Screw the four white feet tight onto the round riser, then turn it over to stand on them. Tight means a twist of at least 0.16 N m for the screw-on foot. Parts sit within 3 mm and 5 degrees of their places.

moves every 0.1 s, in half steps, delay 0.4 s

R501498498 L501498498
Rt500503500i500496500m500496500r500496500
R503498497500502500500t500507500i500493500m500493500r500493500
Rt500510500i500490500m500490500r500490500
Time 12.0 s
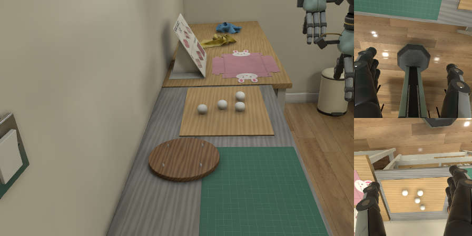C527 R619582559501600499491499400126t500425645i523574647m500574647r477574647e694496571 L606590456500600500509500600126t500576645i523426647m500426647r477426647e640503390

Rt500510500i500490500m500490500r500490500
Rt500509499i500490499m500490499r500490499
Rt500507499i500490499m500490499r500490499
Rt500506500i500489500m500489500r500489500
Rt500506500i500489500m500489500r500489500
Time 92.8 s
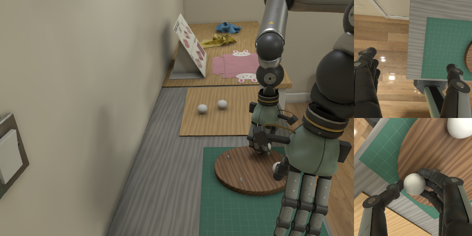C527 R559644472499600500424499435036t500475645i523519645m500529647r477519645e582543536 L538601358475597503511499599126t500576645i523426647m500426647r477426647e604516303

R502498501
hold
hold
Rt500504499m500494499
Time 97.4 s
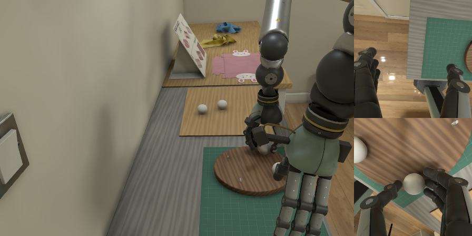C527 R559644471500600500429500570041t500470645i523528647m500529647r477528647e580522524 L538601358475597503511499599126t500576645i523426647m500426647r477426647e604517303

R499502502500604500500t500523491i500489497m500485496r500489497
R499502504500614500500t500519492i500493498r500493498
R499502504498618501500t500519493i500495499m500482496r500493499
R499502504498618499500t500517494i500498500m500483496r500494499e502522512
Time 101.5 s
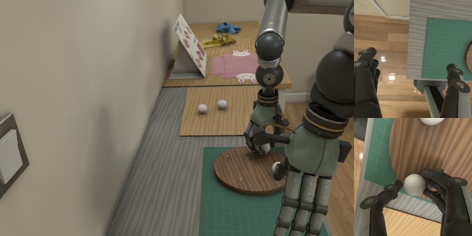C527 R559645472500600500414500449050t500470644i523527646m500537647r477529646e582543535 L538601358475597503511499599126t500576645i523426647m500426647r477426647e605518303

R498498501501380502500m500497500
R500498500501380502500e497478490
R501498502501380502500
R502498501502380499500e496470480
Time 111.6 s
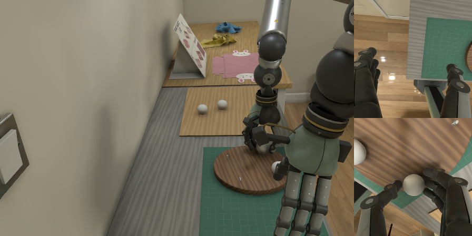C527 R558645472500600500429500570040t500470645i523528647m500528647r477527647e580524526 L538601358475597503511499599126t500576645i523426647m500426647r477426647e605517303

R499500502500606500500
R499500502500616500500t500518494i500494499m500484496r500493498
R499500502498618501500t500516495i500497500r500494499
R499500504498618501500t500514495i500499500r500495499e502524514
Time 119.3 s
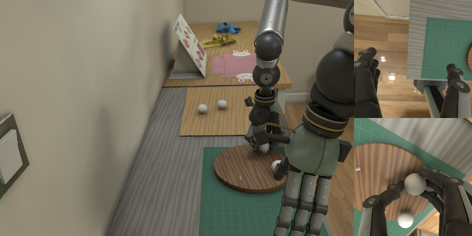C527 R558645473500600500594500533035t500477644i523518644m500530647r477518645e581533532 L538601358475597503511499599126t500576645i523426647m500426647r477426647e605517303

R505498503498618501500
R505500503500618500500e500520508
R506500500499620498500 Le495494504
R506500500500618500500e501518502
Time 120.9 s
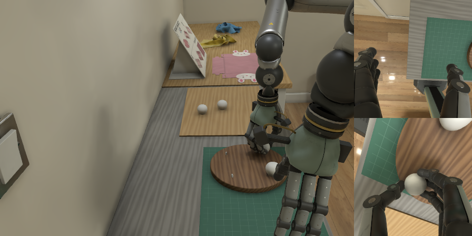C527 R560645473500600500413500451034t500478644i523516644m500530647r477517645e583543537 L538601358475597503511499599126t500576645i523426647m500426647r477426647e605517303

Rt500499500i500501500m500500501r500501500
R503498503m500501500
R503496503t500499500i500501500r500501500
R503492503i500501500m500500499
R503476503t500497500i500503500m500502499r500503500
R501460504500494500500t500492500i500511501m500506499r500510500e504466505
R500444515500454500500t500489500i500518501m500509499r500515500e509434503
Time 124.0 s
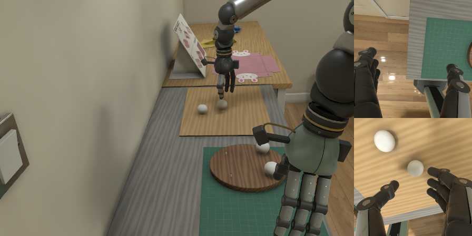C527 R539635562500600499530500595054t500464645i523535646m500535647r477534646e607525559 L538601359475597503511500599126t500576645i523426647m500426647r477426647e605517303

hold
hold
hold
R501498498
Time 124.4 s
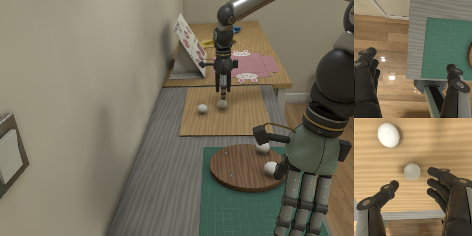C527 R539636564500600499512501599054t500464645i523535646m500535647r477534646e607529561 L538601359475597503511500599126t500576645i523426647m500426647r477426647e605517303

hold
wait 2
R499516498e489522497
R498534499502500499500e484536496
R498544501e484542496
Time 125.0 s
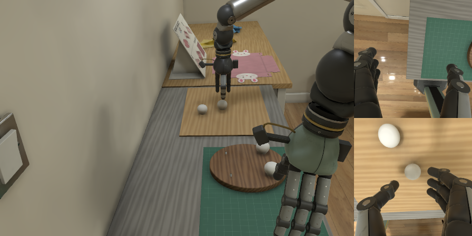C527 R539636564500600499512501599054t500464645i523535646m500535647r477534646e607529561 L538601359475597503511500599126t500576645i523426647m500426647r477426647e605517303

R498542501e489538497
R502534499e491530497
R502524499
R502510499
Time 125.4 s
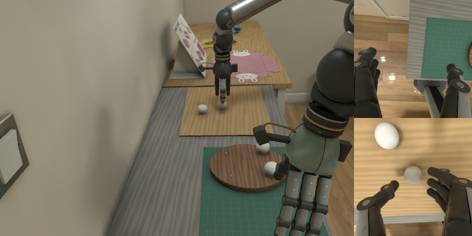C527 R538641563500600500512500599054t500464645i523535646m500535647r477534646e606533561 L538601359475597503511500599126t500576645i523426647m500426647r477426647e605517303

hold
hold
R502498499t500504500i500497500m500497500r500497500
R502498499501502502500t500507500i500493500m500493500r500493500
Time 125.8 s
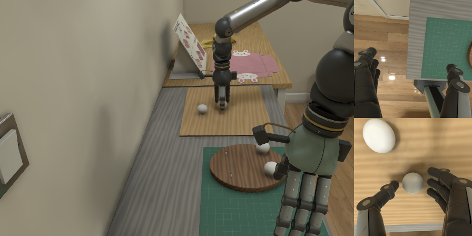C527 R538648564500600500512500599054t500464645i523535646m500535647r477534646e604539560 L538601359475597503511500599126t500576645i523426647m500426647r477426647e605517303

R502498499501504502500t500510500i500490500m500490500r500490500e501512502
R502498499500504500500t500511500i500489500m500488500r500489500e501516504
Rt500503499i500499500m500499500r500499500
R502500499500502500500t500506498i500499499m500498499r500500499
R502500501500504500500t500509497i500499499m500495498r500499499
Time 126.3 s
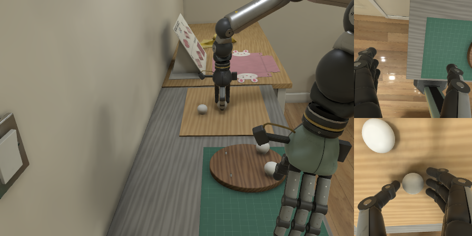C527 R538648563500600500513500599046t500467645i523531647m500531647r477531646e605539561 L538601359475597503511500599126t500576645i523426647m500426647r477426647e605517303

R502496501500504500500t500510497i500497499m500493498r500497499
R504478499i500496500m500491499r500496500
R503456497500498500500t500508498m500490498
R501432491500490500500m500489498
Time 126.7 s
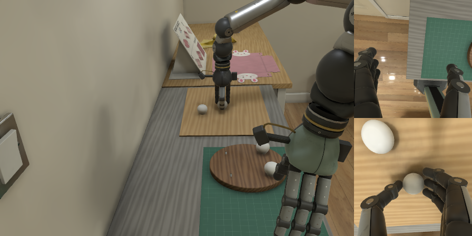C527 R538648563500600500515500599039t500472645i523526646m500529647r477526646e605541561 L538601359475597503511500599126t500576645i523426647m500426647r477426647e605517303

R502422479500482500500i500498500m500488498r500498500
R502440445500478500500t500508499
R503466413500476500500m500487497
R501486399502476499500
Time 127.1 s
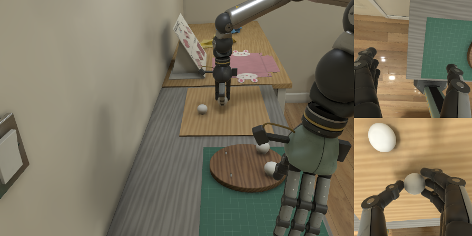C527 R538644563500600500516500599037t500475644i523522646m500530647r477522646e606539562 L538601359475597503511500599126t500576645i523426647m500426647r477426647e605517303

R501496395502478499500t500509498i500498500m500486497r500498500
R500498391499478498500
R501500395498478499500e462490466
R503500393498476501500
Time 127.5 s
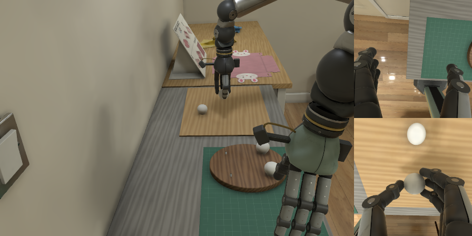C527 R538631550499600500498500600037t500475645i523521646m500529647r477520646e608532562 L538601359475597503511500599126t500576645i523426647m500426647r477426647e605517303

R503498393500476500500
R501498395500476500500
R500498391500476500500e456488446
R501500393500478500500e457484440
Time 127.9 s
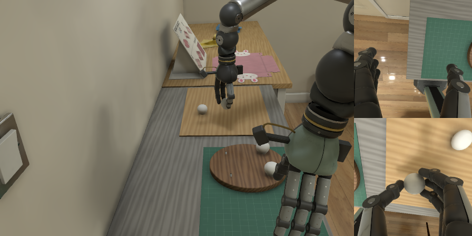C527 R538631530500600500483500599037t500475645i523519646m500529647r477520646e601530556 L538601359475597503511500599126t500576645i523426647m500426647r477426647e605517303

R502500397500478500500
R502506405498476501500
R502514418498476501500
R502518439500478500500
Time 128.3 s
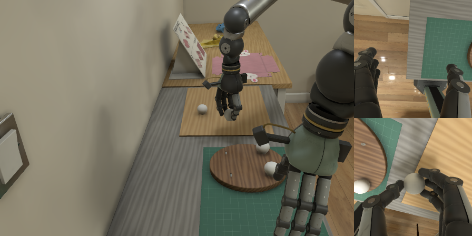C527 R537631503500600501464499593037t500475645i523519646m500529647r477519646e592528547 L538601359475597503511500599126t500576645i523426647m500426647r477426647e605517303

R502518460500478500500
R502510480
R503502495498496501500
hold
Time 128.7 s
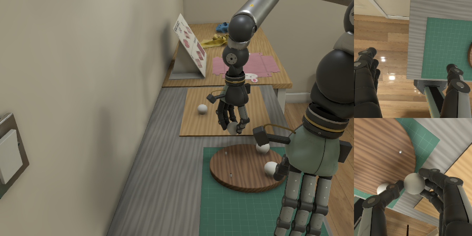C527 R537634484500600500448500585037t500475645i523519646m500529647r477519646e584528534 L538601358475597503511499599126t500576645i523426647m500426647r477426647e605517303

hold
hold
hold
hold
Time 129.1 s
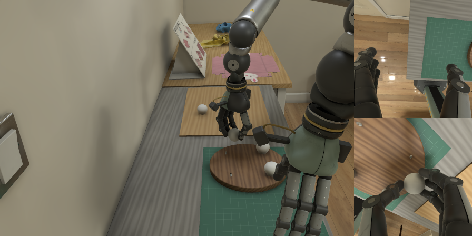C527 R537636480500600500441500581037t500475645i523519646m500529647r477519646e581529530 L538601358475597503511499599126t500576645i523426647m500426647r477426647e605517303

R501500504
hold
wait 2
R485500486
R470504471
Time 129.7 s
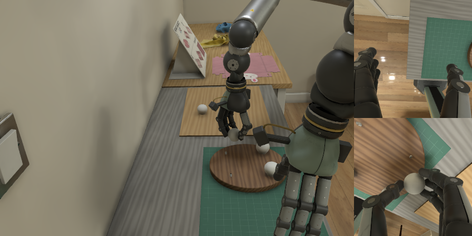C527 R537636480500600500441500581037t500475645i523519646m500529647r477519646e581529530 L538601358475597503511499599126t500576645i523426647m500426647r477426647e605517303

R467510468
R474514477
R485518486
R497518497
R501514502
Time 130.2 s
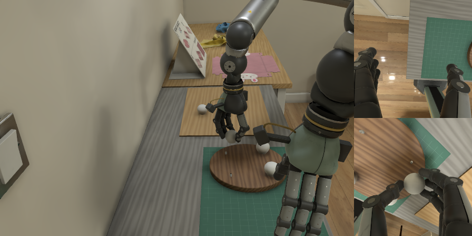C527 R534637477500600500441500581037t500475645i523519646m500529647r477519646e579530526 L538601359475597503511500599126t500576645i523426647m500426647r477426647e605517303

R501510502
R502508501
R502508501
R502506501m500485496
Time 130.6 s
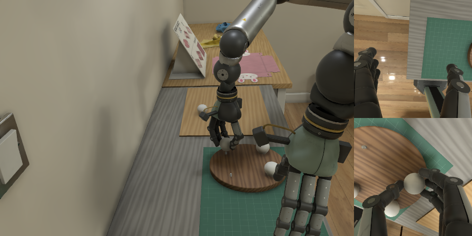C527 R530641473500600500441500581037t500475645i523519646m500529647r477519646e576533521 L538601358475597503511499599126t500576645i523426647m500426647r477426647e605517303

R502506501
hold
hold
R501500502500548500500
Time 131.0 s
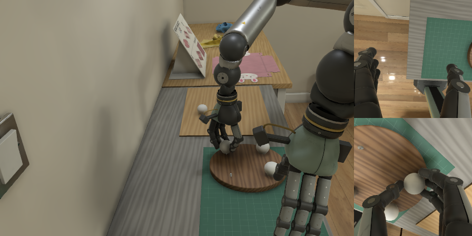C527 R530643473500600500441500581037t500475645i523519646m500529647r477519646e576535520 L538601358475597503511499599126t500576645i523426647m500426647r477426647e605517303

R501500502500596500500
R501500502500614500500
R499500502500616500500
R499500504498616501500e501528502
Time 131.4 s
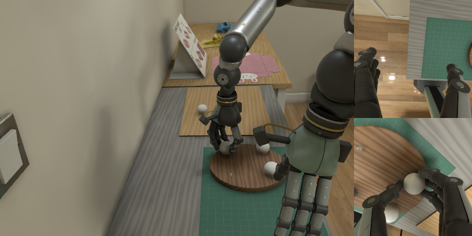C527 R530644473500600500441500581037t500475645i523519646m500529647r477519646e576535520 L538601358475597503511499599126t500576645i523426647m500426647r477426647e605517303

R501500504498614501500e499506498
R501500504500616500500
R499500504500616500500e498504492
R501500504498616501500e499498498
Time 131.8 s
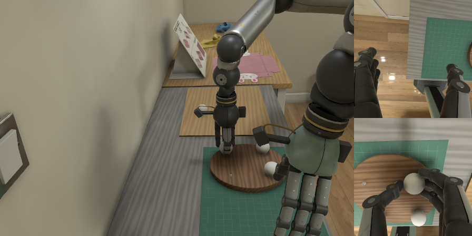C527 R529644473500600500505500600036t500475645i523519646m500529647r477519646e576541522 L538601358475597503511499599126t500576645i523426647m500426647r477426647e605517303

R502500506498616501500e500498500
R502500506500616500500e499504498 Le496502501
R502500506500614500500e499504496
R504500505498614501500e501500498
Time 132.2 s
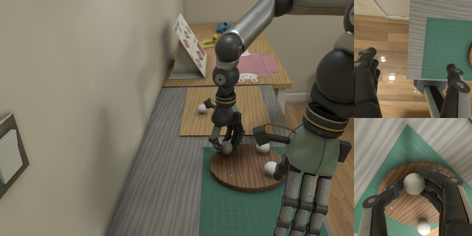C527 R529644473500600500579500561036t500475645i523519646m500529647r477519646e576543523 L538601358475597503511499599126t500576645i523426647m500426647r477426647e605517303

R504500505498616501500 Le495498504
R506498505498618501500e501504498
R503500503500614500500e499504498 Le495492504
R504498501500614500500e498502499
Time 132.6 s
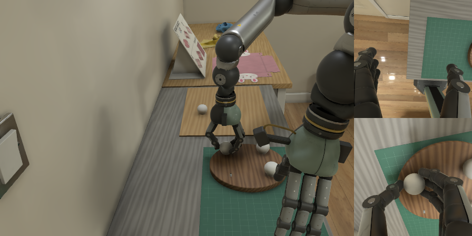C527 R529644474500600501595500470036t500475645i523519646m500529647r477519646e576543523 L538601358475597503511499599126t500576645i523426647m500426647r477426647e605518303

R504498501498616501500e499502496
R506498500498614501500e499500498
R506496500498614501500e500502500
R506496498498616501500e499502498
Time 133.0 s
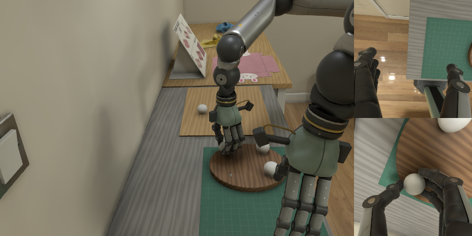C527 R529644474500600501539501408036t500475645i523519646m500528647r477519646e577543524 L538601358475597503511499599126t500576645i523426647m500426647r477426647e605519303

R504496499498616501500e499502496
R503498497498614501500e498500492
R504498499498616501500
R503496497498616501500
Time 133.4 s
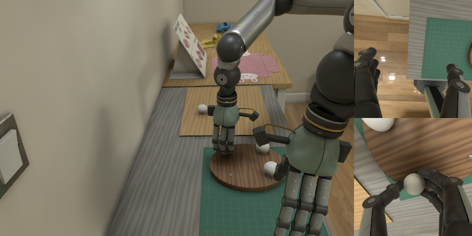C527 R530644474500600501455501411036t500475645i523519646m500528647r477519646e577543524 L538601358475597503511499599126t500576645i523426647m500426647r477426647e605518303

R502498499498610501500e499524502
R502498499498566501500
R502498501500526500500
Rt500507498i500501500m500487497
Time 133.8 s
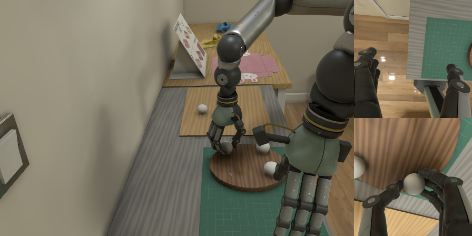C527 R530644474500600501406500466036t500475645i523519646m500528647r477519646e577544524 L538601358475597503511499599126t500576645i523426647m500426647r477426647e605517303

Rt500506499m500488497
Rt500504499m500491498r500500499
Rt500502500m500497500r500500499
R502498501500502500500t500500499m500501500r500501500
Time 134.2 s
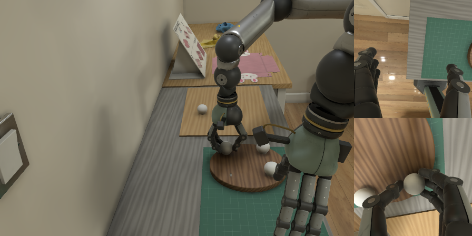C527 R530644473500600500404500528036t500475645i523519646m500528647r477519646e577547524 L538601358475597503511499599126t500576645i523426647m500426647r477426647e605518303

Rt500499500
R502498501501494502500i500501500m500501500r500501501
R502498501501474502500t500499500i500502500r500502500
R503498503500452500500t500497500i500504500m500503500r500503500
R501500504500420500500t500493499i500509500m500506499r500509500
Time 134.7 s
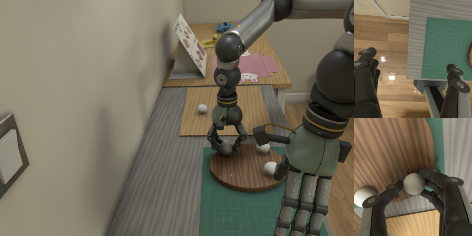C527 R530644473500600500404500529038t500474645i523520646m500530647r477520645e577547524 L538601358475597503511499599126t500576645i523426647m500426647r477426647e605518303

R501500504500394500500t500492500i500510501r500510501e497472490
R501498504500384500500t500495500i500509501m500503500
R501498504500380500500m500501500
R501500504502382499500m500498500r500502500
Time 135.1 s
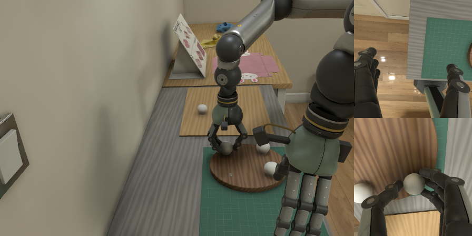C527 R530644473500600501401500511041t500472645i523521646m500531647r477522646e577546524 L538601358475597503511499599126t500576645i523426647m500426647r477426647e605518303

R501498502502384499500m500497500e496470480
R500498500500382500500m500497500r500501500
R500498500500380500500
R501498502500380500500e497470478
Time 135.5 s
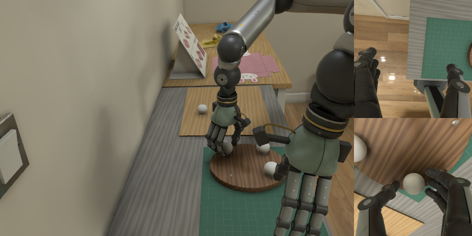C527 R530644474500600500426500432052t500466645i523531647m500536647r477531647e576540523 L538601358475597503511499599126t500576645i523426647m500426647r477426647e605517303

R502498501500380500500
R502498499501382502500
R502498499501380502500e499468471
R502498499500384500500
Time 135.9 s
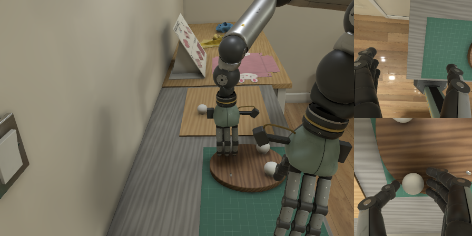C527 R529644474500600500505500400050t500466645i523532647m500533647r477532647e576534520 L538601358475597503511499599126t500576645i523426647m500426647r477426647e605517303

R500498500502384499500e499488484
R501498502501386502500e497506497
R502500501500388500500e499502498
R504500501500390500500e498502494
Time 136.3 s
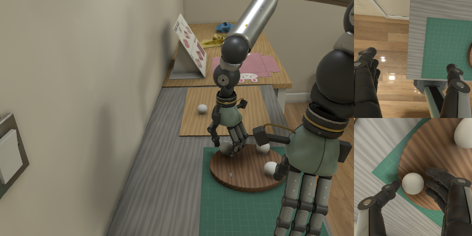C527 R529644474500600500581500441050t500466645i523532647m500533647r477532647e576527515 L538601358475597503511499599126t500576645i523426647m500426647r477426647e605517303

R504498499500388500500e499502496
R504498499501386502500e498506499
R502498501502388501500e498508501
R502498501502386499500e499502496
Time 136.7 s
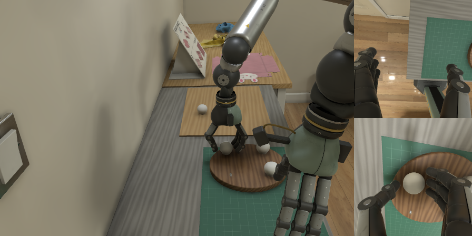C527 R529644474500600500597500524050t500466645i523532647m500533647r477532647e576525513 L538601358475597503511499599126t500576645i523426647m500426647r477426647e605517303

R502498501500390500500e499502496
R502498501500386500500e499500498
R505500503500386500500e498500494
R505498503500408500500
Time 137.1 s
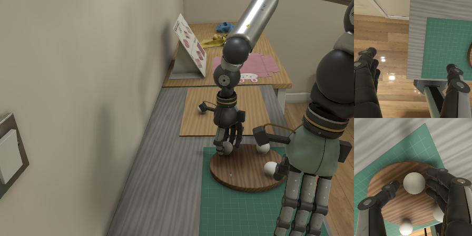C527 R529644473500600500555500583050t500466645i523532647m500533647r477532647e576525513 L538601358475597503511499599126t500576645i523426647m500426647r477426647e605517303

R502498501500454500500
hold
hold
R503498503501500502500
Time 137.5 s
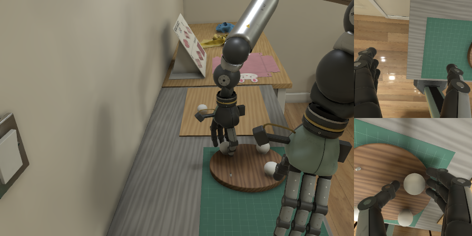C527 R529644473500600500464500593050t500466645i523532647m500533647r477532647e576524513 L538601358475597503511499599126t500576645i523426647m500426647r477426647e605517303

hold
R502498501
Rt500503500i500497500m500497500r500497500
R502500501498502499500t500507500i500493500m500493500r500493500e497512505
